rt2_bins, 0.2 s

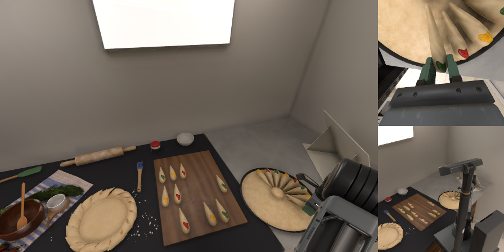R 393 -385 64, 12 9 -99, 53 -85 -1, 28. Base. Camera 29 158 739, 84 -8 -54, -9 -100 0

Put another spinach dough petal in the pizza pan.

0 125 124 128 127 128 129 184 128 128 128
